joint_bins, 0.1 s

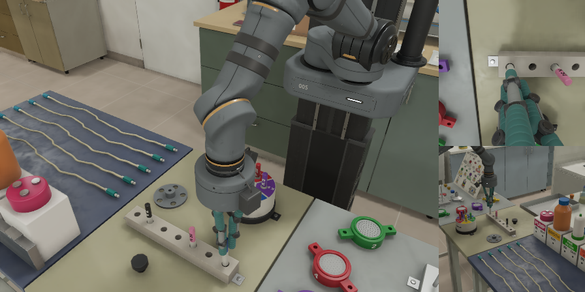R joints -40 52 49 94 -11 43 -69, 581 20 95, 0 0 -100, 71 -70 0, 11. Torso joints 876. Camera 952 271 657, -66 -47 -59, -57 82 -1

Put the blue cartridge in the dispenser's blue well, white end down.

128 131 116 137 128 132 120 15 128
